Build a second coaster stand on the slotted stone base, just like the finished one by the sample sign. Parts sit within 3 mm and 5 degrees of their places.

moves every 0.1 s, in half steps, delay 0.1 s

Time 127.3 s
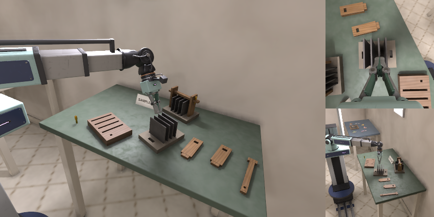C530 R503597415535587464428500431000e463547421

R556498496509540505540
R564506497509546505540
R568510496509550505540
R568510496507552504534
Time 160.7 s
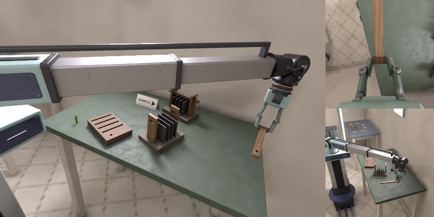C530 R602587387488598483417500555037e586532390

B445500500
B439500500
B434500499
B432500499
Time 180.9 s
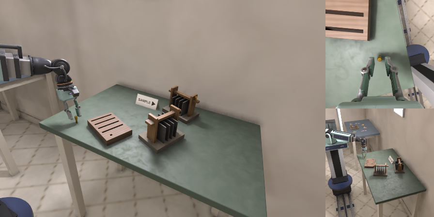C530 R404621429520597484437500422028e373562422

hold
hold
hold
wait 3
R500480500
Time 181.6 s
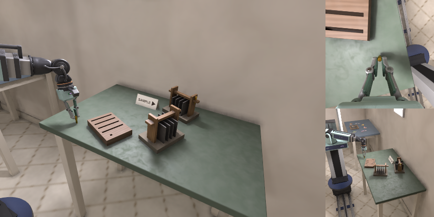C530 R404621429520597484437500422010e373562422

R504460499500502500500
R519444500500508500500
R540438500502516501500
R571444499504528501500
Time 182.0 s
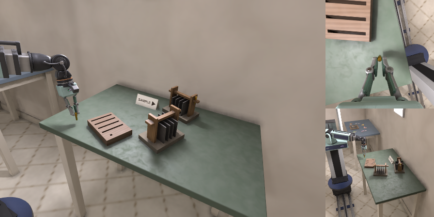C530 R404617428520597484436501423010e374559422

R601450499505538504500
R622454498507546504500
R633456497507552504500
R635454497506554502500
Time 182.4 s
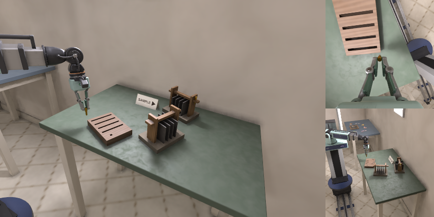C530 R420607428514598484421501438010e388552424

R635456497504554501500
R635456497504554501500
R635456497503554503500
R637454498501554502500
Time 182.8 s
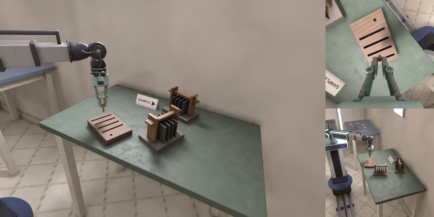C530 R442600428508598483407501464010e412546426

R637454498501552502500
R637456498499552502500
R635456495499554502500
R635456497499554502500
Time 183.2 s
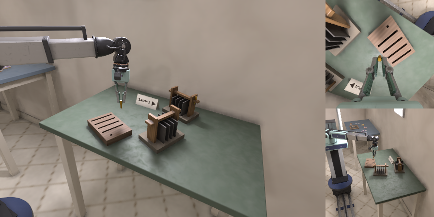C530 R463593428501598482400500493010e437539427

R635456497498554501500
R635456497498554501500
R637454498498554501500
R637454498496554501500
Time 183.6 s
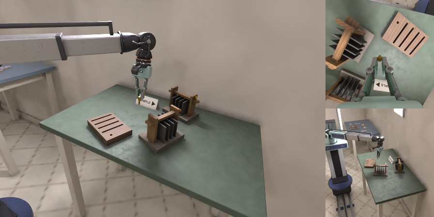C530 R484586428495598482403499523010e461533429

R637456498495552503500
R635460497493552502500
R635468497493552502500
R630488498491552501500
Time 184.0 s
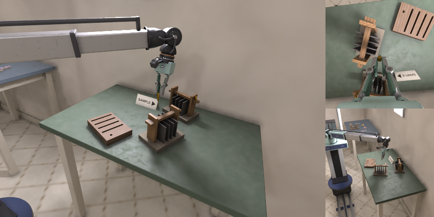C530 R506579428488598482413499550010e486527429

R622514498491548501500
R595542498494536500500
R563560498496524501500
R532558499
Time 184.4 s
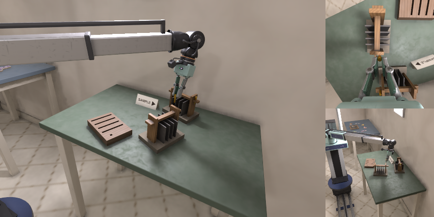C530 R524582427483597481428501569010e509527430

R513542498
R504524499501502498500
hold
hold
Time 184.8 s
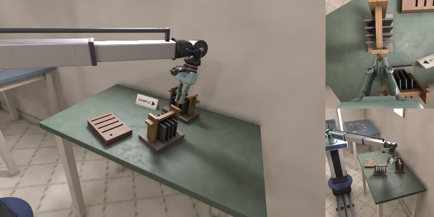C530 R527588427482597481431501572010e513534430

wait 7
R498502499
R497506497502500501500
R497508497
R499508498
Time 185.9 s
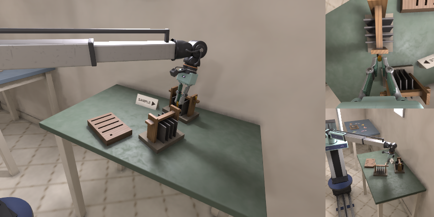C530 R526589427482597482431501572010e513535430

R500510500
R500512500
R500514500
R500516500
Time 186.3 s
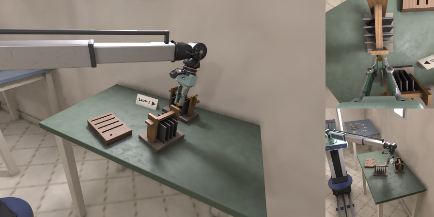C530 R526591427482597482431500572010e513537429

R500516500
R500516500
R500516500
R500514500
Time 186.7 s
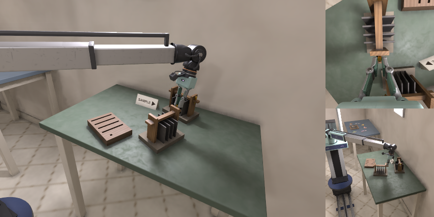C530 R526593427482597482431500572010e513539429

R500514500
R500514500
hold
R500508500
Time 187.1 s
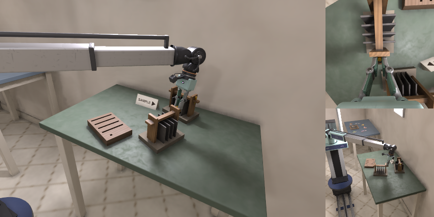C530 R526596427482597482431500572010e513541429

hold
hold
R500502500500500500514
hold
hold
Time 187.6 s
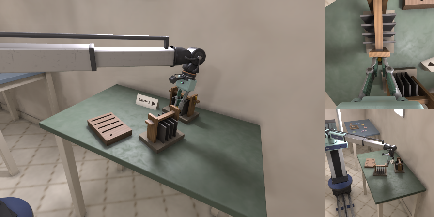C530 R526596427482597482431501572010e513541429

hold
hold
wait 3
R500480500
R500462500
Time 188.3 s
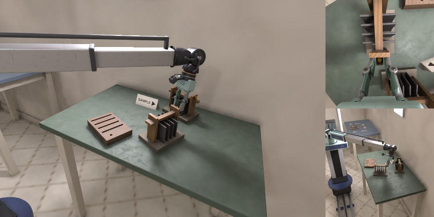C530 R526596427482597482431500572024e513542429

R499442498
R497438489
R490442464
R483450434500500500536
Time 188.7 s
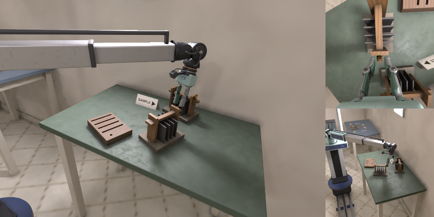C530 R526589427482597482431501572024e512535429

R474456402
R469456382
R468454373
R469456377
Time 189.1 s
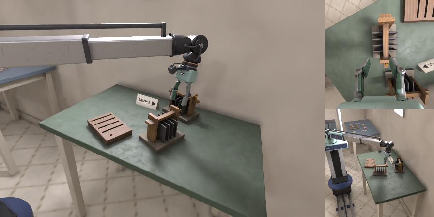C530 R524582416483597482431501572052e509528417

R475466404
R484476436
R492488466
hold
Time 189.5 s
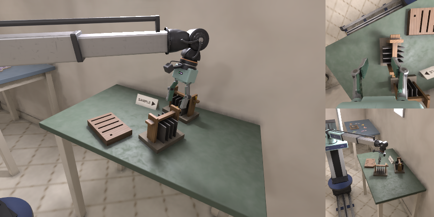C530 R519576397483597483431500572060e504523402

hold
hold
hold
hold
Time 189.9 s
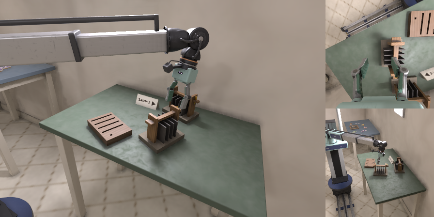C530 R518575396483597482431500572060e504523401

hold
hold
hold
hold
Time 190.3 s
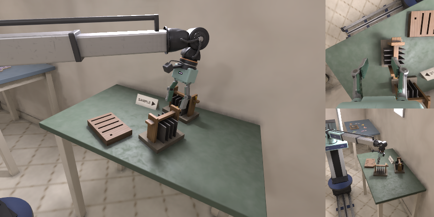C530 R518575396482597482431501572060e504523401

hold
hold
hold
hold
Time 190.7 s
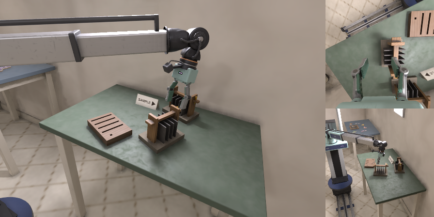C530 R518575396482597482431501572060e504523401

done
